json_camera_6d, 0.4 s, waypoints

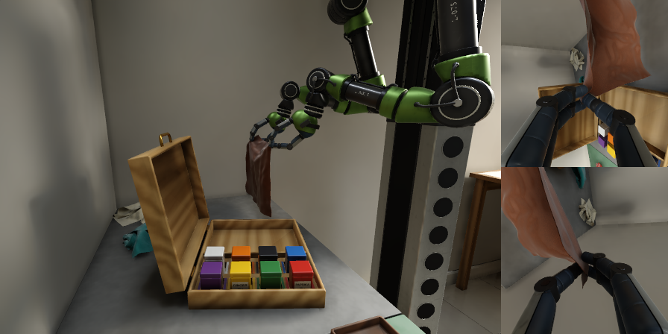R 14 -115 1075, -81 58 5, -57 -79 -23, 0, tips 0 -4 146, 12 4 148, -12 6 147. L 75 -75 850, -80 53 27, 57 82 8, 0, tips 0 3 145, 12 -4 147, -12 -3 146. Base. Camera 399, 0 -98 -22
{"right": {"position": [0.014, -0.115, 1.075], "rotation": [0.094, 0.218, -0.971, -0.574, -0.785, -0.232], "gripper": 0.000, "thumb": [0.000, -0.004, 0.146], "index": [0.012, 0.004, 0.148], "middle": [-0.012, 0.006, 0.147]}, "left": {"position": [0.075, -0.075, 0.850], "rotation": [0.175, -0.217, 0.960, 0.569, 0.819, 0.082], "gripper": 0.000, "thumb": [0.000, 0.003, 0.145], "index": [0.012, -0.004, 0.147], "middle": [-0.012, -0.003, 0.146]}, "base": [0.000, 0.000, 0.000]}

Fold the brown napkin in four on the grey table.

{"right": {"position": [0.048, -0.088, 1.090], "rotation": [0.090, 0.224, -0.970, -0.580, -0.780, -0.234], "gripper": 0.000, "thumb": [0.000, 0.014, 0.136], "index": [0.012, -0.012, 0.140], "middle": [-0.012, -0.007, 0.140]}, "left": {"position": [0.108, -0.048, 0.865], "rotation": [0.174, -0.214, 0.961, 0.597, 0.799, 0.070], "gripper": 0.000, "thumb": [0.000, -0.014, 0.136], "index": [0.012, 0.011, 0.140], "middle": [-0.012, 0.009, 0.141]}, "base": [0.000, 0.000, 0.000]}
